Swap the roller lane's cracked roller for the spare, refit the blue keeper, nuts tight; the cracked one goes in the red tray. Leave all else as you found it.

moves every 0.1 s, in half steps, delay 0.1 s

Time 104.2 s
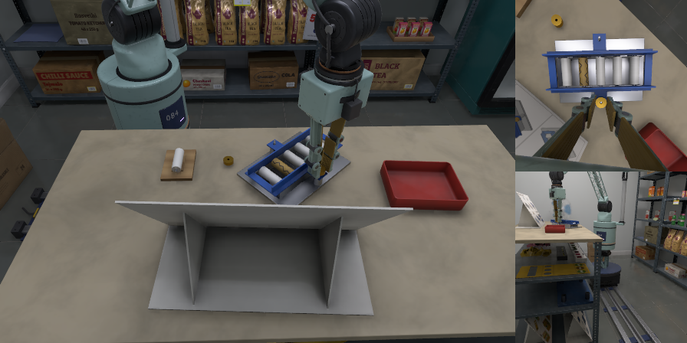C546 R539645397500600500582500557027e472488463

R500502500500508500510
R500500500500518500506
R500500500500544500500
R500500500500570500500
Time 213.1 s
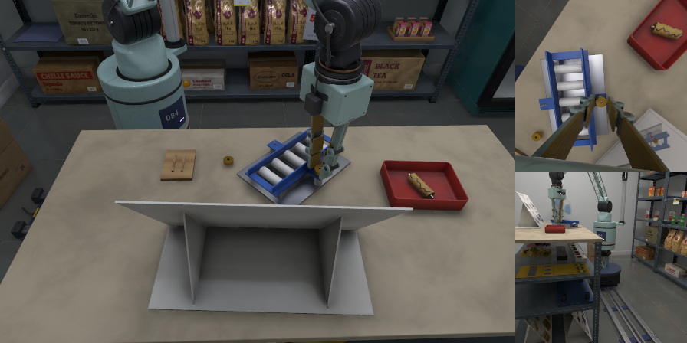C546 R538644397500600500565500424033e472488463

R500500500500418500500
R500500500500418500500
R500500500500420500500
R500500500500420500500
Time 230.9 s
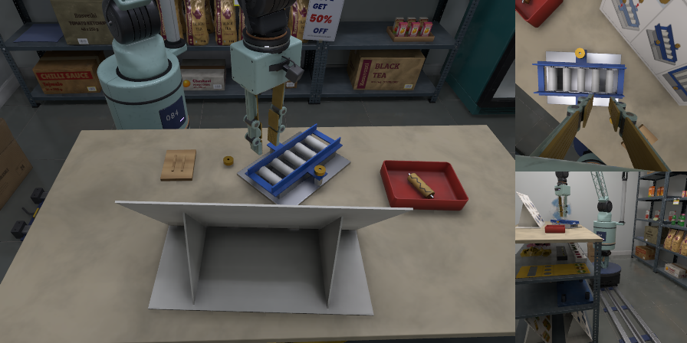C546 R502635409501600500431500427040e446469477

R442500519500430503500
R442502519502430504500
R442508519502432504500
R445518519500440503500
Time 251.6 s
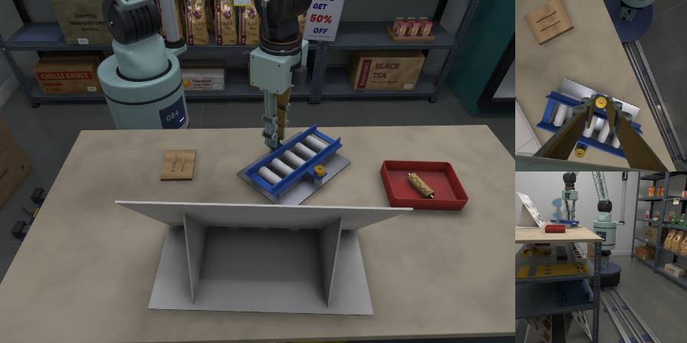C546 R512644424500600500555500584026e456472479

R498500499500494500510
R498500499500484500506
R500500500500458500500
R500500500500432500500
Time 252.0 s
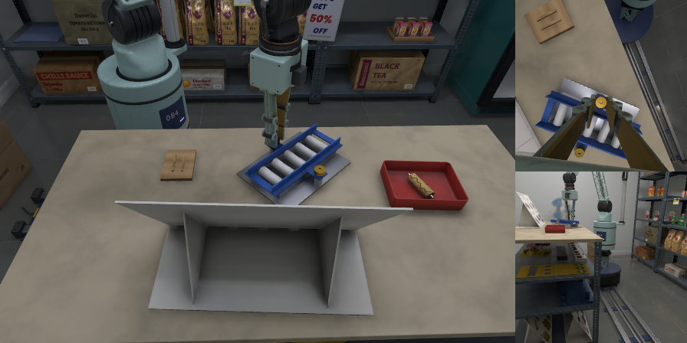C546 R512644424500600500547500588033e456472479

R500500500500420500500
R500500500500418500500
R500500500500418500500
R500500500500418500500
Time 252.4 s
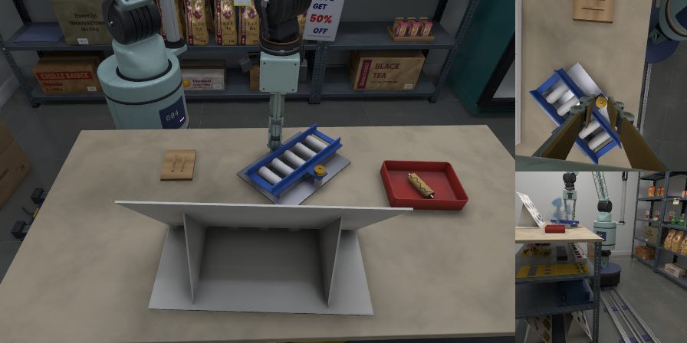C546 R512644424500600500489500599032e456472479

R500500500500418500500
R500500500500418500500
R500500500500418500500
R500500500500418500500
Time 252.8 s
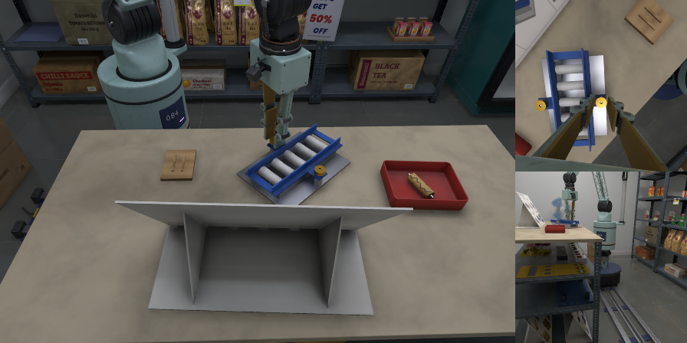C546 R512644424499600500433500574032e456472480

R500500500500418500500
R500500500500418500500
R500500500500420500500
R500500500500420500500
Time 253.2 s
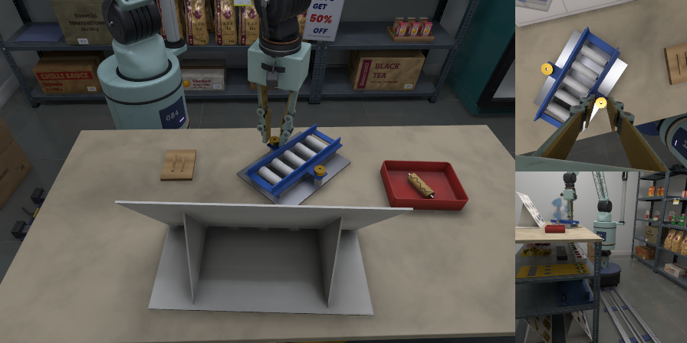C546 R512644424500600500402500522032e456472480

R500500500502418501500
R500500500502418501500
R500500500500418500500
R500500500500420500500
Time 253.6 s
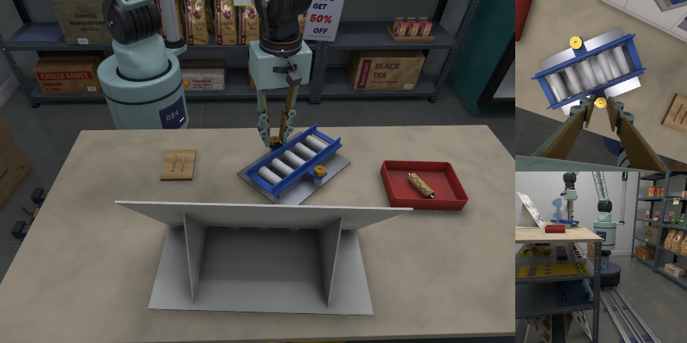C546 R512644424499600500408499461032e456472480

R500500500500420500500
R500500500500418500500
R500500500500418500500
R500500500500418500500
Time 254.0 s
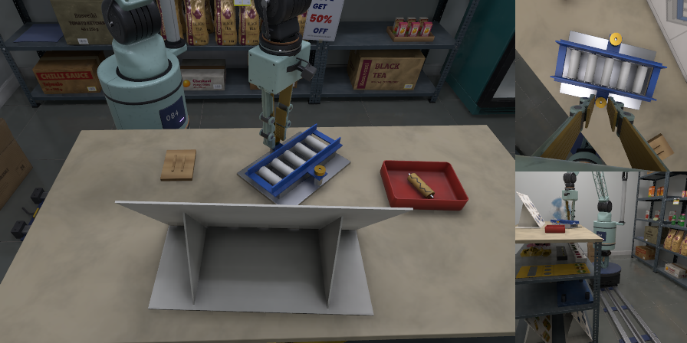C546 R512644424500600500447499415032e456472480

R500500500502418501500
R500500500500418500500
R501500498500420500500
R500500500500420500500
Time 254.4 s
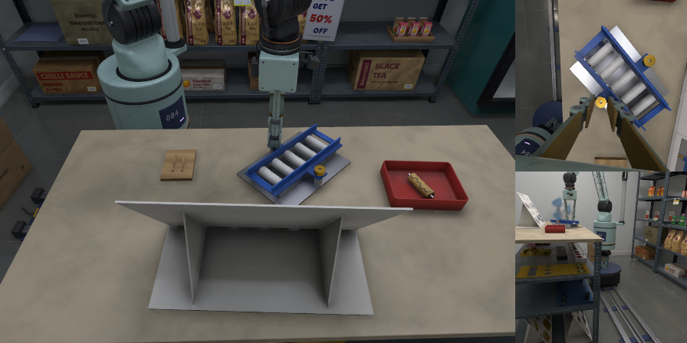C546 R512644424500600500506500400033e456472480

R500500500500418500500
R500500500500418500500
R500500500500418500500
R500500500502418501500
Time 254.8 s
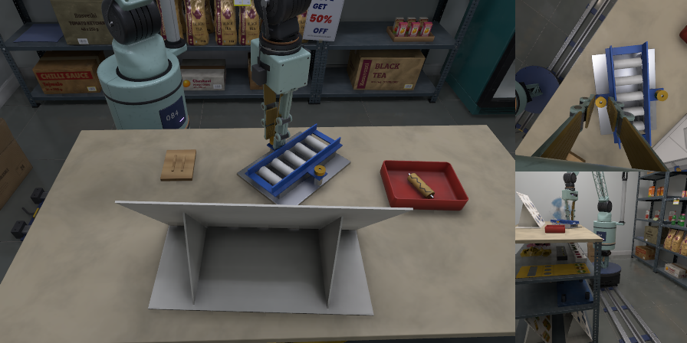C546 R512644424500600500563500422032e456472480

R500500500502420501500
R500500500500420500500
R499500502501418498500
R500500500501418498500
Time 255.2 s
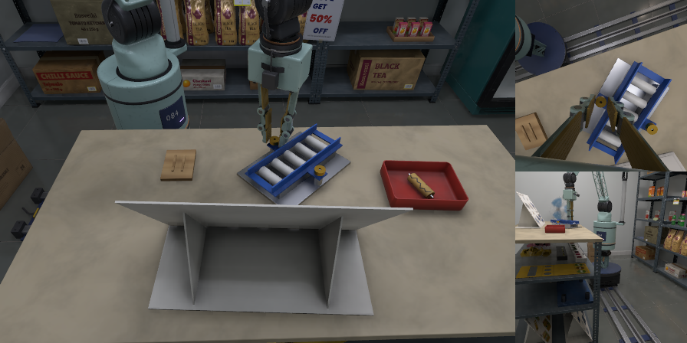C546 R512644424499600500596500473033e456472479

R501500498500418500500
R500500500500418500500
R500500500500420500500
R498500499500430500500
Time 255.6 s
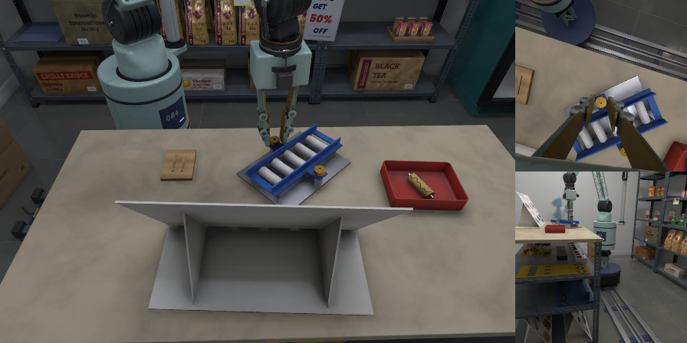C546 R512644424500600500594500534033e456472479

R500500500500460500500
R500500500500488500500
hold
hold
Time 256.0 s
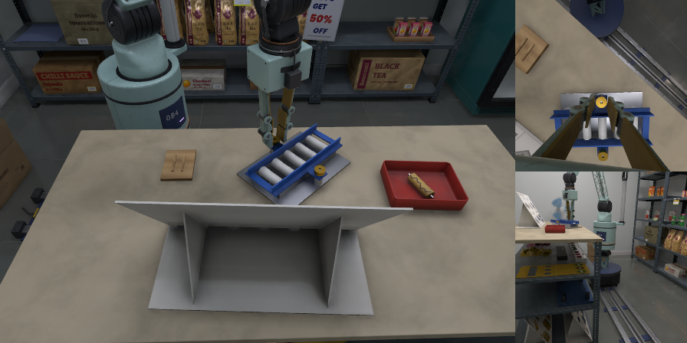C546 R512644424500600500582500557033e456472479

R500500500500506500487
R500500500500516500500
R500500500500542500500
R500500500500568500500
